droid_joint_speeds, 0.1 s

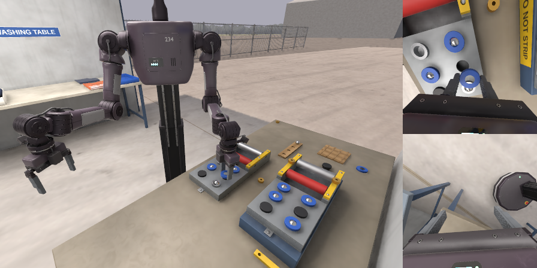R joints 14 8 17 91 13 -107 82, 490 -393 165, 0 0 -100, -93 38 0, 110. L joints 1 2 -3 95 14 -96 94, 458 237 83, 0 1 -100, 96 28 0, 46. Torso joints 915. Base. Camera 1063 45 619, -87 12 -48, 14 99 0

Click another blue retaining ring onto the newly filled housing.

[0.00, 0.00, 0.00, -0.01, 0.00, 0.00, 0.00, 0.00, 0.20, -0.08, -0.27, -0.28, -0.04, 0.04, 0.01, 0.68, 0.000, 0.000, 0.000, 0.00]
